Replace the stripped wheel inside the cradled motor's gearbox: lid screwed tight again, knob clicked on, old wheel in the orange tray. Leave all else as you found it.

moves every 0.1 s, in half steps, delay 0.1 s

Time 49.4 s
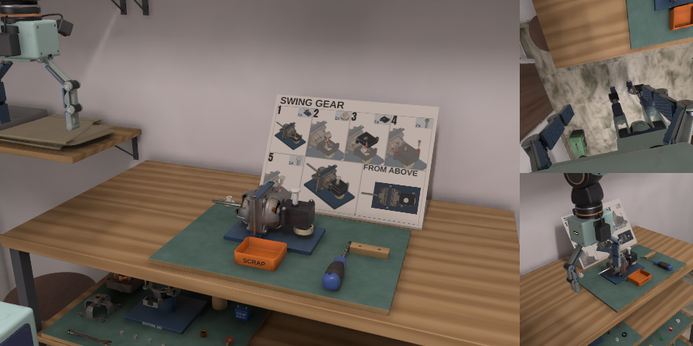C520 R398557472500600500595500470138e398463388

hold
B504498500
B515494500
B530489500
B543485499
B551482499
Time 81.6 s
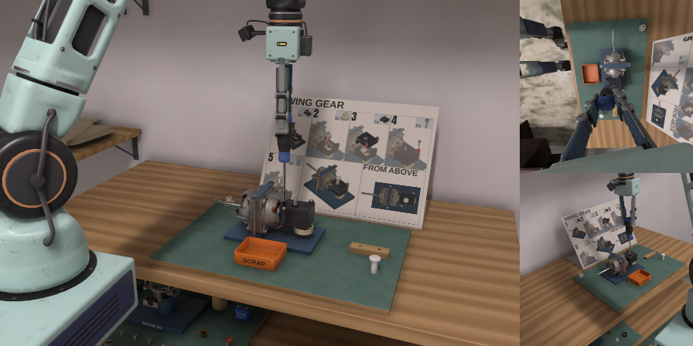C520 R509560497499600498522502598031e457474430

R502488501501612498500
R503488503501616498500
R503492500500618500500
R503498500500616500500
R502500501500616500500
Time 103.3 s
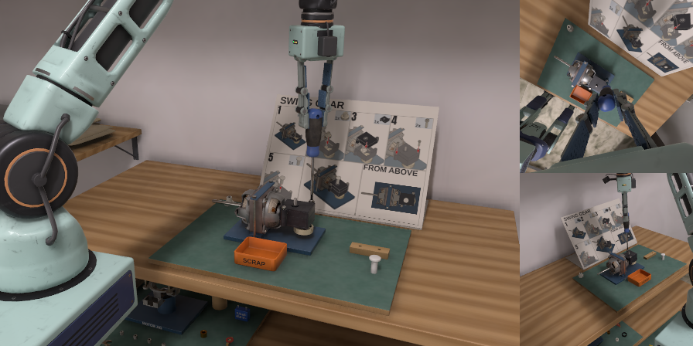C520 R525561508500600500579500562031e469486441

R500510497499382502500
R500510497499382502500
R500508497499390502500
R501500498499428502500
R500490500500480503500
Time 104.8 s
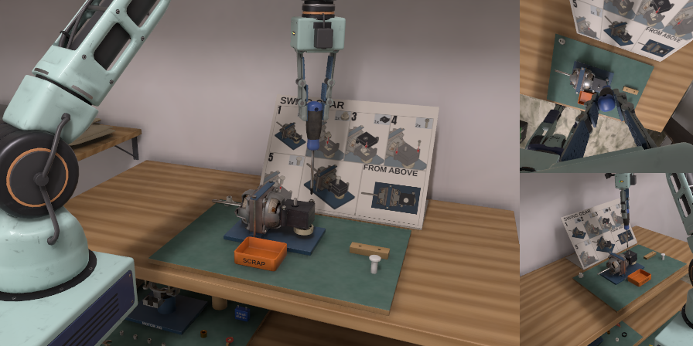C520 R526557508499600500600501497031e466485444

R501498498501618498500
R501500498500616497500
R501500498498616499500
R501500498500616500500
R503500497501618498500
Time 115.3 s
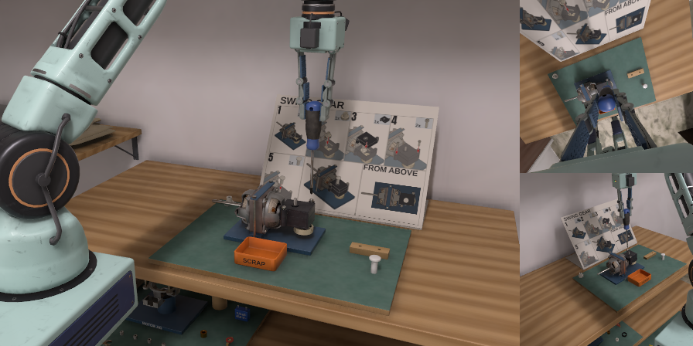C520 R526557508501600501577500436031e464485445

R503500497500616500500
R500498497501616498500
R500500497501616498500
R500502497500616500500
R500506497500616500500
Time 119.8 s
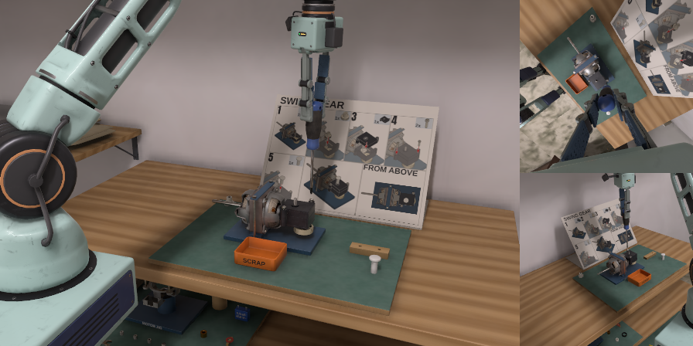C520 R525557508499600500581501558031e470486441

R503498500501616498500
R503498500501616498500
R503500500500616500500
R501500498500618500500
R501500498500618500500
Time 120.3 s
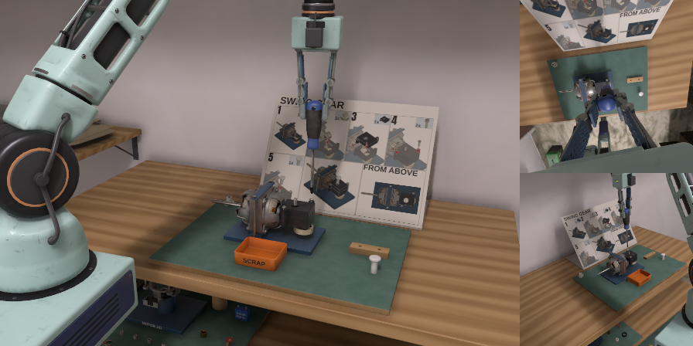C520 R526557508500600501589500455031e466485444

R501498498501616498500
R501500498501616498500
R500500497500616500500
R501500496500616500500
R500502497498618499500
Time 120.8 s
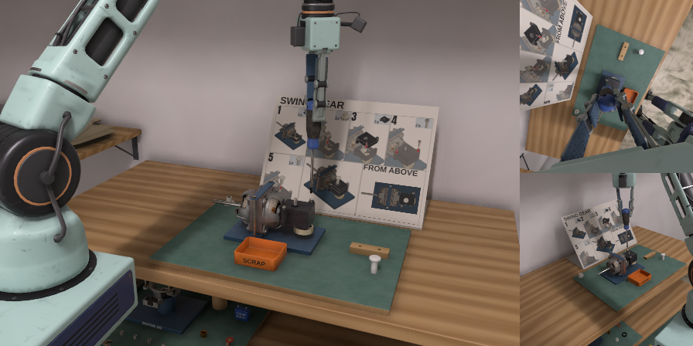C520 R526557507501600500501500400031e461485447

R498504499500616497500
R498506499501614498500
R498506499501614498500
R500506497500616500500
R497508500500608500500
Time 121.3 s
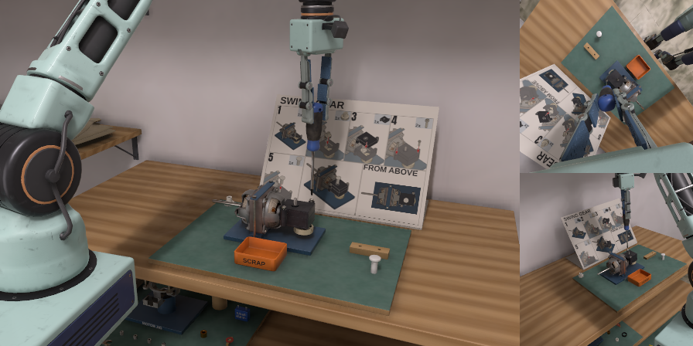C520 R526558507501600499411501454031e458486452

R498514499501566498500
R498518499501524498500
R498510499500504500500
R500506500
hold
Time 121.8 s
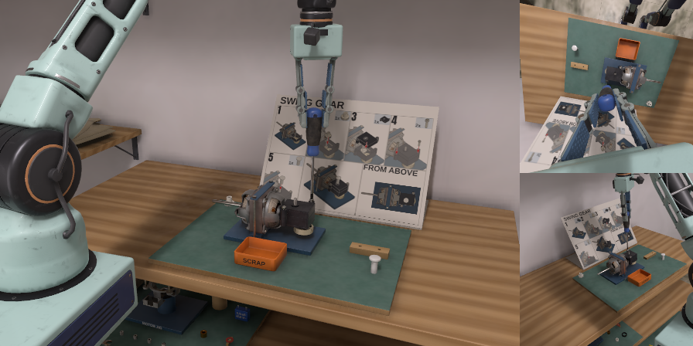C520 R525561507501600498400501493031e456486453

hold
R502506501499452502500
R503506503499402502500
R503506500499384502500
R503506500499382502500
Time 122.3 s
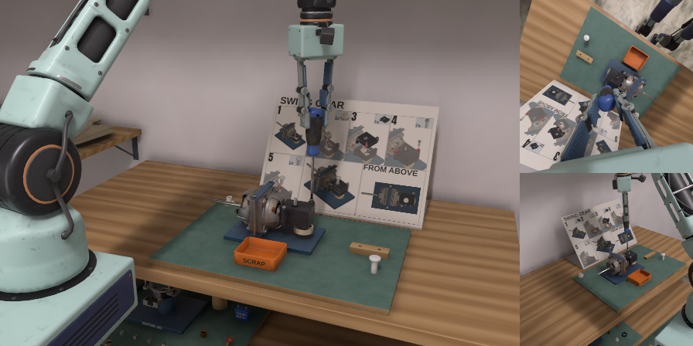C520 R526561507502600499419501441031e458486451

R502506501499382502500
R503506503499382502500
R502506501499378502500
R502506501499382502500
R500508503499384502500
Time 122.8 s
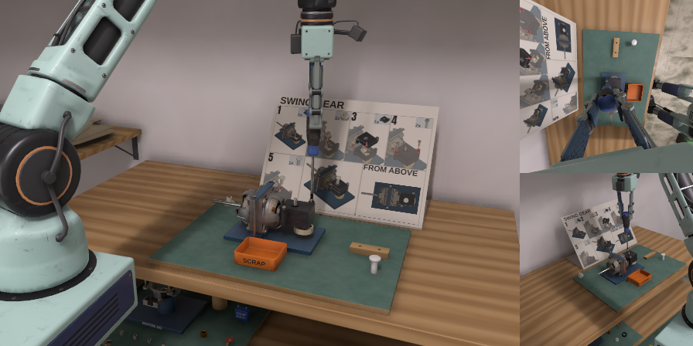C520 R526561507502600500515500401031e462485447

R500508503499382502500
R499508502499382502500
R499508502499378502500e524504481
R499508502499380502500
R497508500499382502500
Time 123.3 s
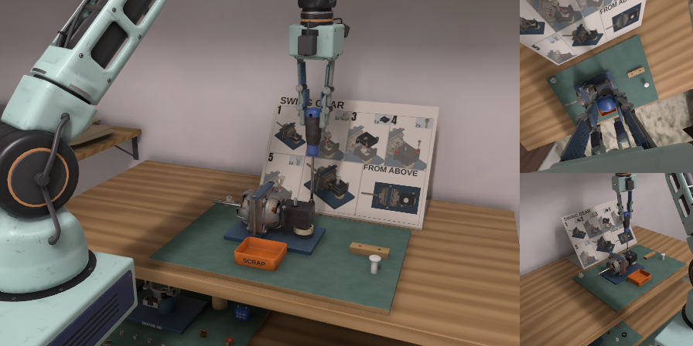C520 R526560508501600501595499469031e467485442

R497508500499382502500
R497508500499382502500
R498508499497382503500
R498508499497380503500
R500508497499380502500
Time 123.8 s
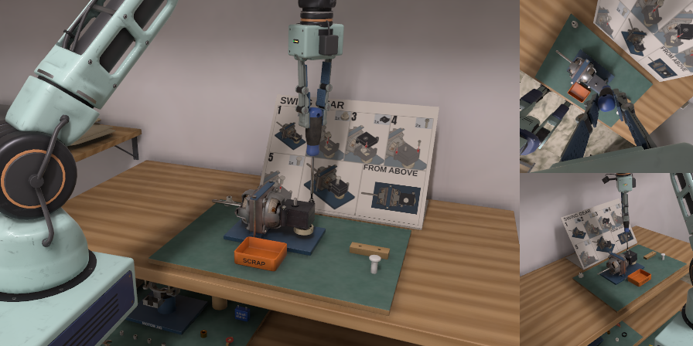C520 R525560508500600500572500570031e471486440

R498508496499382502500
R500508497499380502500
R500506497499388502500
R501498498500430503500
R501490498500482503500
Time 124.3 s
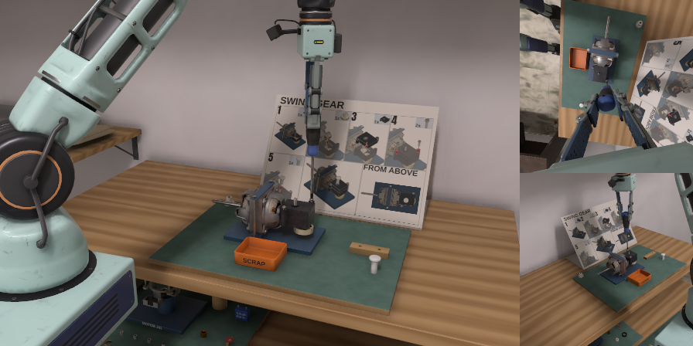C520 R525560507500600499486501599031e474487437

R500484500500542500500
R500484503500590500500
R500486503500612500500
R503490503500618500500
R502494501500616497500
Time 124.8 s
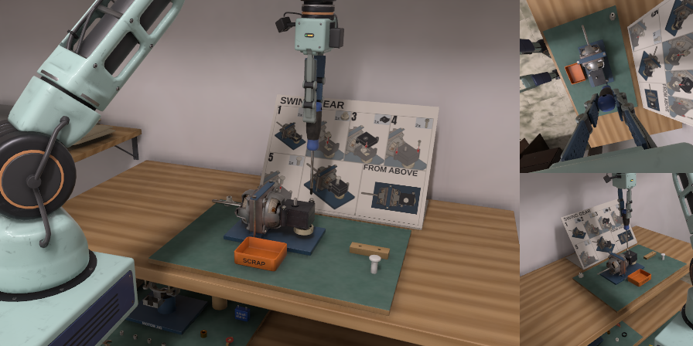C520 R525557508499600500558501581031e472486439

R502498501500616497500
R502498501500616500500
R504498501500616500500
R503500500501614498500
R502500501501618498500
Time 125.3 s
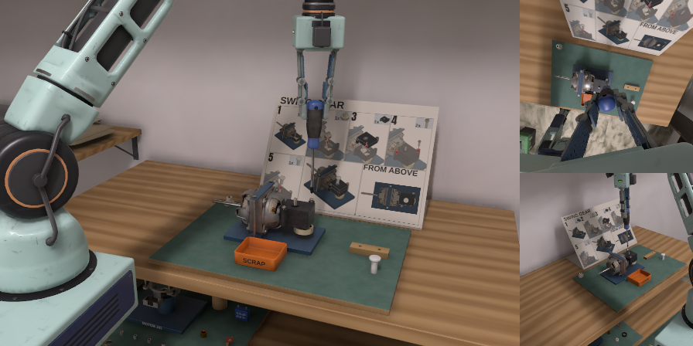C520 R526557508500600501599500486031e467485442

R501498498500618500500
R503500497500618500500
R503500497500616500500
R501498498501616498500
R501500498500618497500
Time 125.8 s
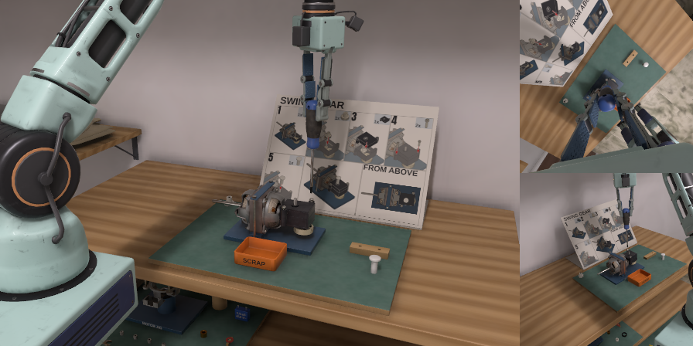C520 R526556508501600500533500405031e463485446

R500500497498616499500
R500502497500616500500e492502509
R498506499501616498500
R498506496501614498500
R496506499501616498500
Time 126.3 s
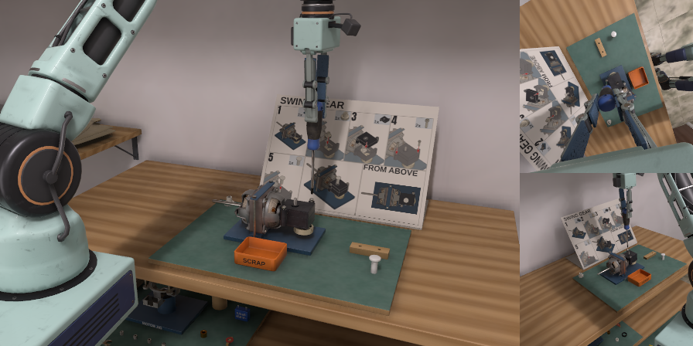C520 R526558507502600499432500427031e460485449

R498506499501618498500
R498508499501610498500
R498512499500568500500
R498518499500526500500
hold
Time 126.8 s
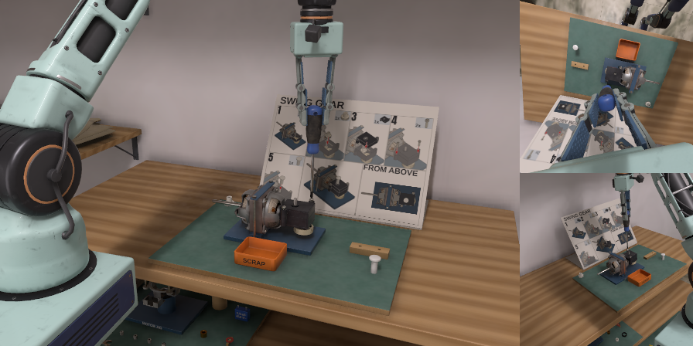C520 R526561507501600498400501493031e457486452

hold
hold
R502506501499450502500
R503506503499402502500
R504506501499384502500
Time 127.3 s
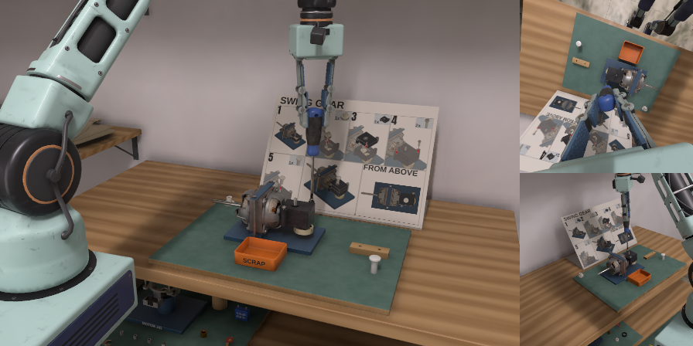C520 R526561507501600498408501460031e458486451

R502506501499380502500
R502506501499380502500
R502506501499382502500
R502506501499382502500
R502506501499380502500
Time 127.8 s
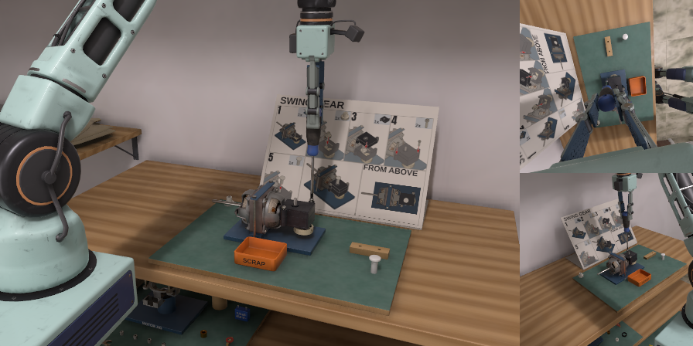C520 R526560507502600500493500400031e462485447

R500508503499380502500
R500508503497382503500
R499508502499382502500
R497508500499382502500
R497508500499382502500
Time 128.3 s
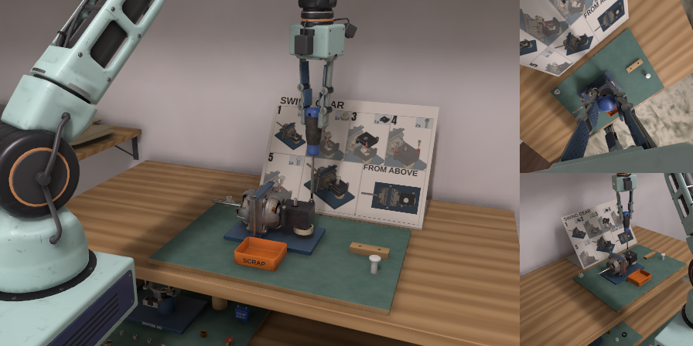C520 R526560508502600501586499449031e466485443

R499508502497382503500
R497508500497380503500
R498508499499380502500
R497508497499382502500
R497508497499382502500
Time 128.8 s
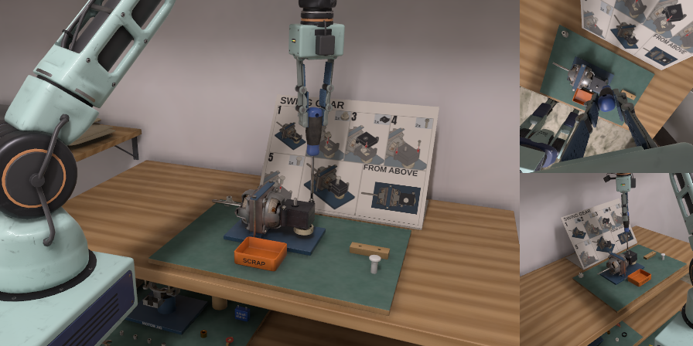C520 R525560508500600501585500552031e470486440

R498508499499380502500
R498508499499380502500
R500508497499380502500e526512486
R500508497499390502500e523512486
R501508498499428502500e515508492
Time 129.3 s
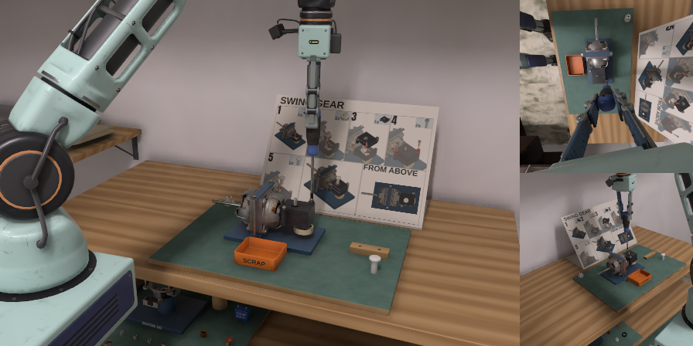C520 R525560507500600499495501600031e475487436

R501508498499474502500e507502498
R500500500
R500492500
R500482500
R500478500
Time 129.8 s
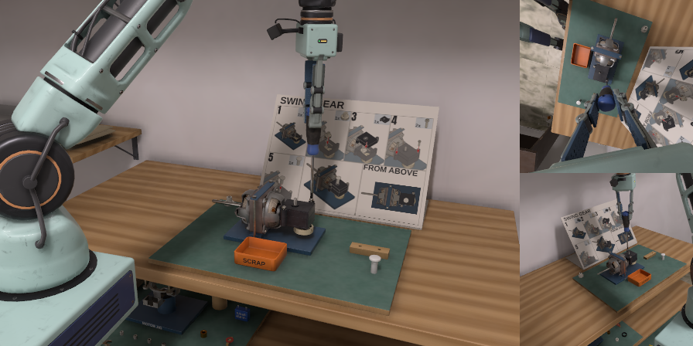C520 R525559507500600499484501599031e475488436

R500486500
hold
hold
hold
R501484493504522501500
R503472484509548502500
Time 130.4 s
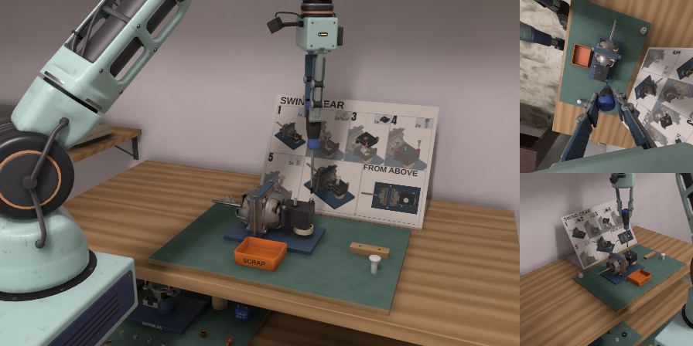C520 R525557507499600499485501599031e475487436

R503482476514574505500
R504502471516596506500
R506510468516604506500
R506510468519604506500
R505510467519604509500
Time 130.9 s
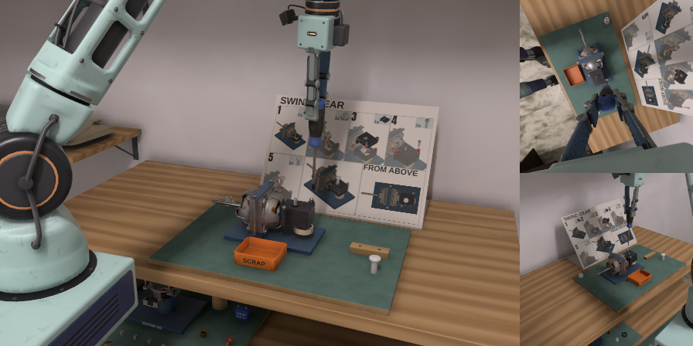C520 R526555500500599514561489579031e466476425

R506510466518606513500
R506512468520602520500
R505512470521600524500
R505512467523602528500
R505510467523600528500
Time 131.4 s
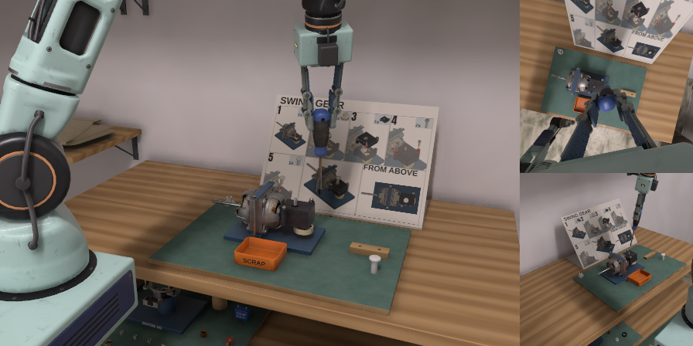C520 R528558492506595530600497492031e457470417

R505514467525598530500
R505518470525596532500
R505528467527596539500
R505534467528592543500
R506540468529590546500
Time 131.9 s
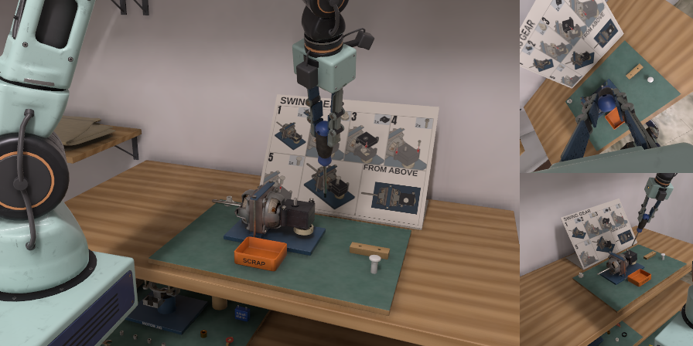C520 R529564483511588545550535420031e451467412

R506544468530588548500
R505546467532588549500
R503546466530588550500
R504546469531584556500
R504546469534580559500
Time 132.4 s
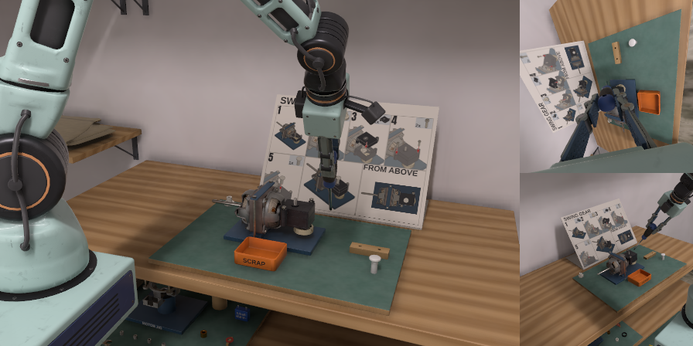C520 R530576475516579559458560432031e455468409

R506546466535578563500e543516482
R505544467535574563500
R505546470537574564500
R504546471535570563500
R504554474529558552500
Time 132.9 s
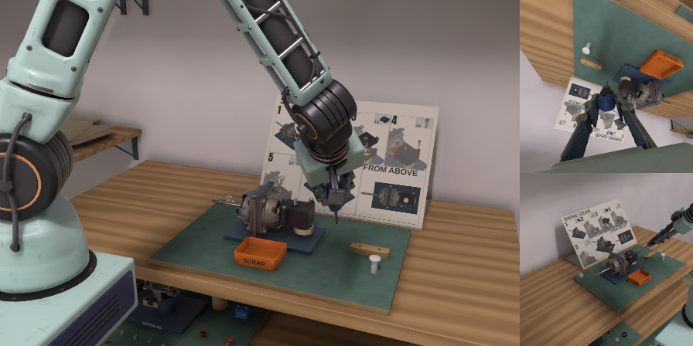C520 R532589466519567572403525502031e468473405

R502562480519540536500
R496566480510522519500
R493568475
R490566472
R491572474
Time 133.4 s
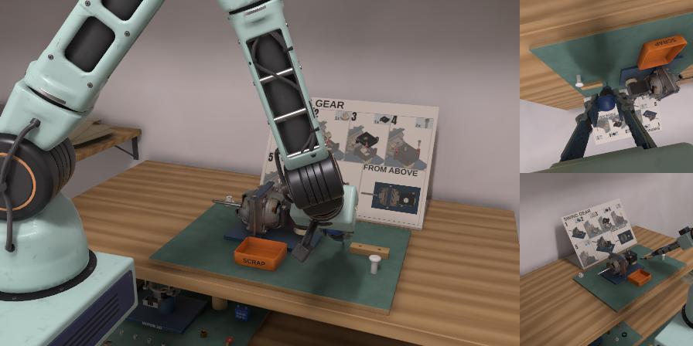C520 R531605460524561576404500529031e482483402

R493566481
R495558485
R494552489
R495540493
R498524496
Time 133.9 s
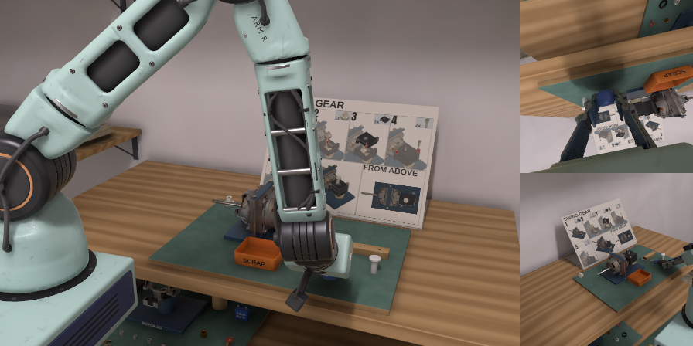C520 R530621455524560576405501530031e493494400

hold
R498502499
hold
R498502499496500502510
hold
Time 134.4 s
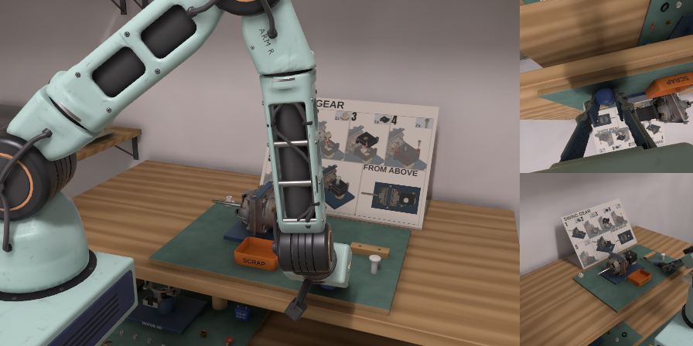C520 R530622455524560576405501530031e493495400

hold
hold
R502494501
R502472501
R499450504498496499500
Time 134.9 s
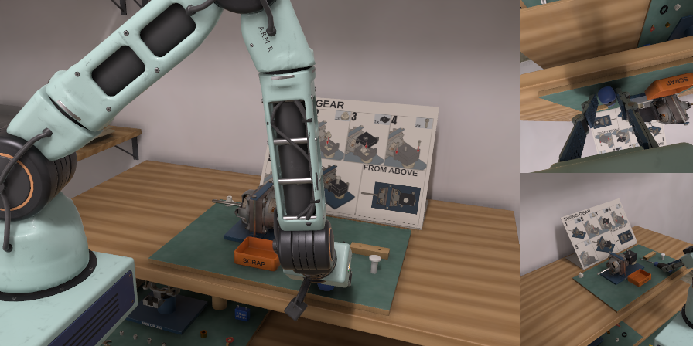C520 R530622455524562575404500530041e491492400

R498438520488486495500
R497440540478474489500
R496450563468460482500
R496460574459450477500
R498466578454448476500
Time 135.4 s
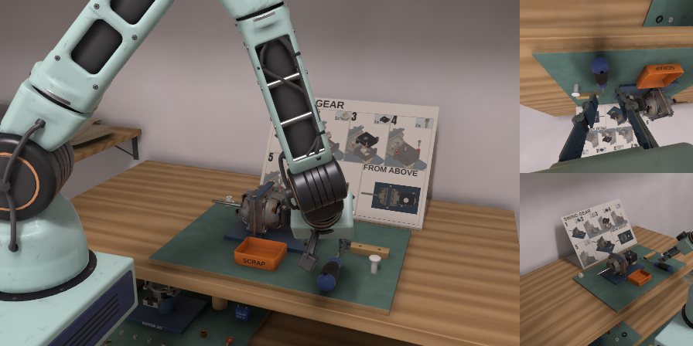C520 R528607465514574566401514505041e475479411

R497466580454448476500
R495468578457446476500
R495470578456446477500
R495476578458444482500
R494482583457440486500
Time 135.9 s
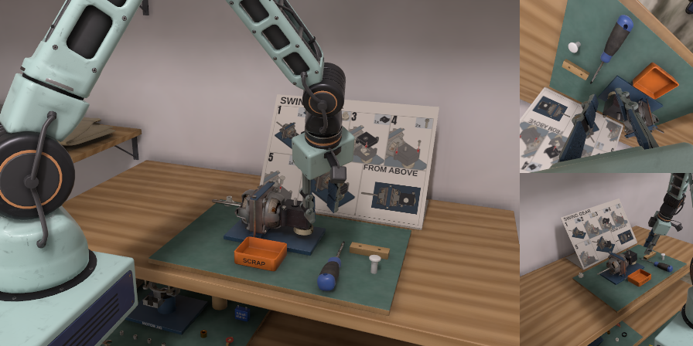C520 R528598486506593535418525449041e463478433

R494490580458438493500
R495496575462440498500
R497500561469448499500
R498502548476460500500
R497500524487480499500
